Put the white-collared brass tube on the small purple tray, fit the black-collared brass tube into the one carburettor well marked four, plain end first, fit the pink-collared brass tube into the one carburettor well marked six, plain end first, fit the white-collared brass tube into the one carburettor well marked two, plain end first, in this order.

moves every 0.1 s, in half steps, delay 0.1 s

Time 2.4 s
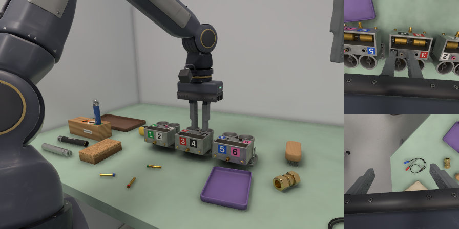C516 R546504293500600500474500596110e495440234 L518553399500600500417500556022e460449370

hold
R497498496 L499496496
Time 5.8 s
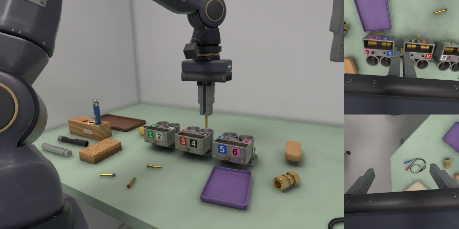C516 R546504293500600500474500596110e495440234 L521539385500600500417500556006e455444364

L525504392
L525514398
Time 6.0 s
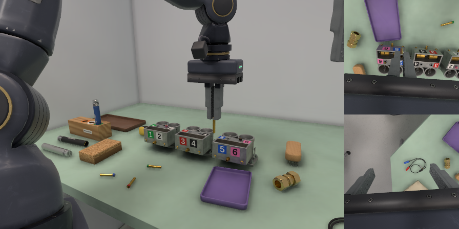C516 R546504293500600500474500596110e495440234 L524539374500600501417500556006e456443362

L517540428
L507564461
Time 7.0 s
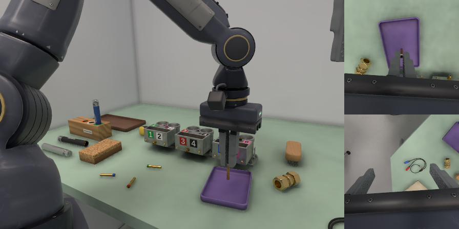C516 R546504293500600500474500596110e495440234 L527559358500600500417500556006e469447360

L500514498
L498518500
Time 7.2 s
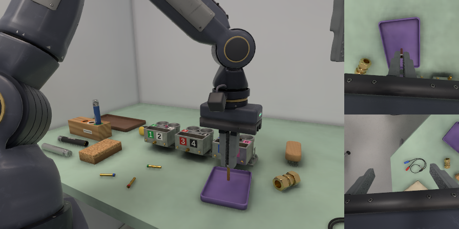C516 R546504293500600500474500596110e495440234 L528560358500600500417500556006e470448360

L498518500
L498514500
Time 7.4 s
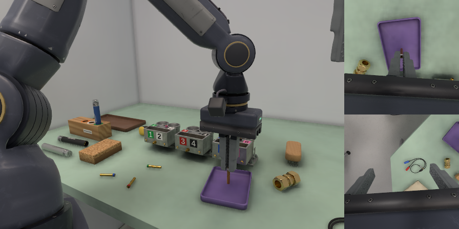C516 R546504293500600500474500596110e495440234 L528562358500600500417500556006e471448361

L498508498
hold
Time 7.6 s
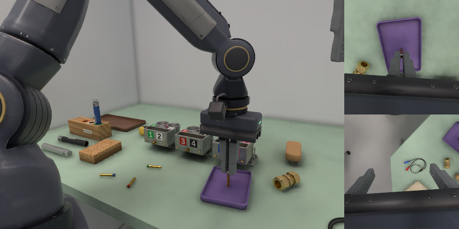C516 R546504293500600500474500596110e495440234 L528564358500600500417500556006e472449361

hold
L498500498500500500516
hold
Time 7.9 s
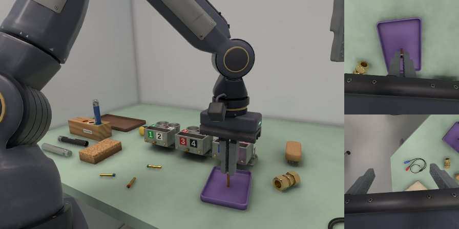C516 R546504293500600500474500596110e495440234 L528564358500600500417500556006e472449361

hold
hold
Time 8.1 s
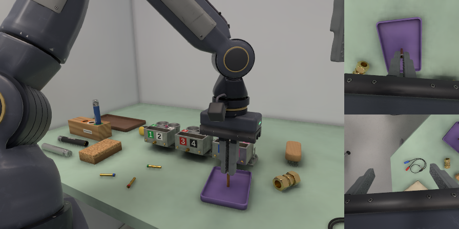C516 R546504293500600500474500596110e495440234 L528564358500600500417500556008e472449361

hold
hold
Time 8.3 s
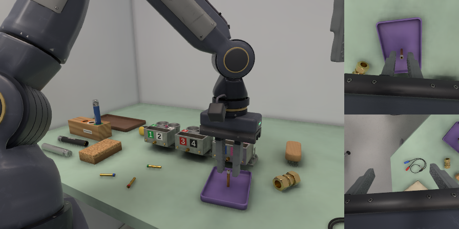C516 R546504293500600500474500596110e495440234 L528564358500600500417500556022e473449361

L498494500
L498484500
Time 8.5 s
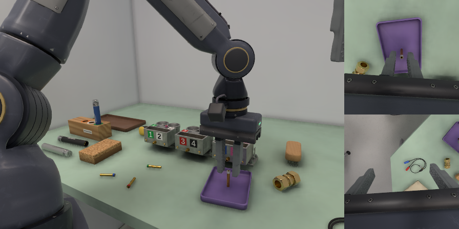C516 R546504293500600500474500596110e495440234 L528564358500600500417500556022e473449361

L498468498
L500450498e469488502
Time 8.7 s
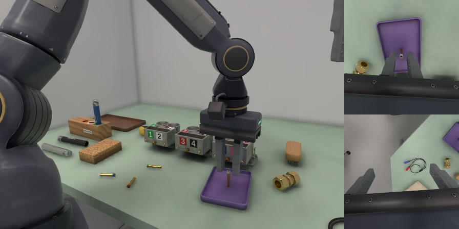C516 R546504293500600500474500596110e495440234 L527563358500600500417500556022e472449361

L501440504
L506438515
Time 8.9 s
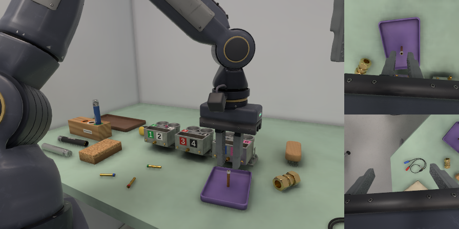C516 R546504293500600500474500596110e495440234 L528558358500600500417500556022e469447361

L518450534
L533472560
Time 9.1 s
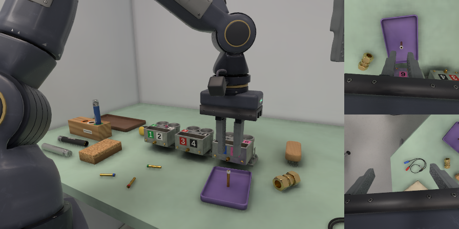C516 R546504293500600500474500596110e495440234 L528551360500600500417500556022e465446361

L542490582
L547498592
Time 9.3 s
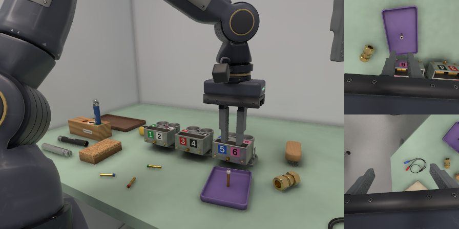C516 R546504293500600500474500596110e495440234 L531548365500600500417500556022e466447362

L541510578
L529528556
